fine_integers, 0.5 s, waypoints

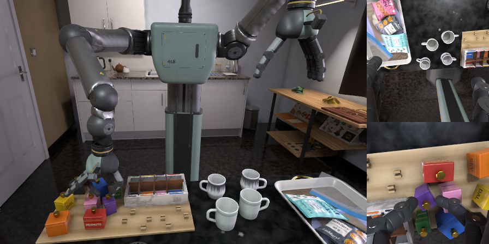R 601 -228 867, 1 -8 -100, 14 -99 8, 25, tips 0 -24 145, 23 102 130, 0 19 146, -23 101 130. L 567 291 1255, 0 0 -100, 0 -100 0, 126, tips 0 76 145, 23 -74 147, 0 -74 147, -23 -74 147. Base. Camera 1136 40 1322, -93 -3 -35, -4 100 2
60069,-22802,86722,30525,2177,58,2476,0,-2389,14486,2303,10194,12982,0,1857,14614,-2303,10140,13031,56723,29148,125514,31414,-2,-31,12610,0,7573,14486,2303,-7405,14655,0,-7405,14655,-2303,-7405,14655,0,0,0

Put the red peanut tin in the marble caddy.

63384,-25273,86576,30638,2128,88,2436,0,-2189,14486,2303,10294,12882,0,2057,14614,-2303,10340,12831,56719,29157,125510,31402,-1,-36,12610,0,7573,14486,2303,-7405,14655,0,-7405,14655,-2303,-7405,14655,-6,-9,4
